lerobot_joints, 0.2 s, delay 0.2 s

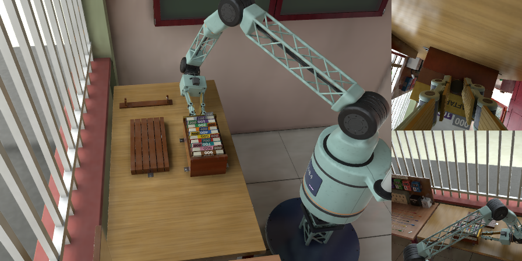R joints 50 67 85 39 99 6, 591 -340 60, 0 98 -22, -98 -4 -20, 23. Torso joints 91. Base. Camera 798 876 1156, -12 -71 -69, -99 14 2
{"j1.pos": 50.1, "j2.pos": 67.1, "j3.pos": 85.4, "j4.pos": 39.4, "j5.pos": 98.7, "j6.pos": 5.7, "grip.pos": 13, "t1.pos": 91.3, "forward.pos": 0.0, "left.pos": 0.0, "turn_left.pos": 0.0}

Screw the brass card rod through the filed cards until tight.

{"j1.pos": 50.0, "j2.pos": 68.1, "j3.pos": 84.9, "j4.pos": 39.9, "j5.pos": 100.5, "j6.pos": -31.1, "grip.pos": 11, "t1.pos": 91.3, "forward.pos": 0.0, "left.pos": 0.2, "turn_left.pos": 0.0}
